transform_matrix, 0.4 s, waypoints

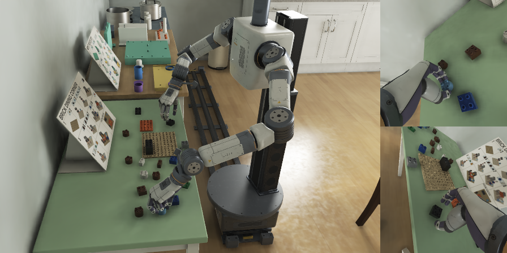R 439 -75 46, 0 0 -100, 78 63 0, 52, tips 15 13 125, 24 81 126, 6 81 125, -10 41 66, -22 39 60. L 623 500 23, 0 0 -100, -100 -1 0, 24, tips 15 -25 124, 23 -65 125, 6 -64 125, -10 -43 56, -22 -42 51. Base. Camera 807 1355 918, -27 -80 -53, -95 30 3
right matrix: -0.626 0.780 0.003 0.439 0.780 0.626 -0.003 -0.075 -0.005 0.000 -1.000 0.046; gripper: 0.052; thumb: 0.015 0.013 0.125; index: 0.024 0.081 0.126; middle: 0.006 0.081 0.125; ring: -0.010 0.041 0.066; little: -0.022 0.039 0.060
left matrix: 0.009 -1.000 -0.001 0.623 -1.000 -0.009 0.002 0.500 -0.002 0.001 -1.000 0.023; gripper: 0.024; thumb: 0.015 -0.025 0.124; index: 0.023 -0.065 0.125; middle: 0.006 -0.064 0.125; ring: -0.010 -0.043 0.056; little: -0.022 -0.042 0.051
base: 0.000 0.000 0.000

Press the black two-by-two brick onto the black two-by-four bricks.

right matrix: -0.627 0.779 0.003 0.439 0.779 0.627 -0.004 -0.069 -0.005 0.000 -1.000 0.028; gripper: 0.053; middle: 0.006 0.081 0.126; ring: -0.010 0.041 0.067
left matrix: -0.179 -0.984 -0.001 0.616 -0.984 0.179 0.003 0.438 -0.002 0.001 -1.000 0.053; gripper: 0.009; thumb: 0.016 -0.049 0.117; index: 0.022 -0.054 0.121; middle: 0.006 -0.052 0.120; ring: -0.011 -0.043 0.055; little: -0.021 -0.041 0.051
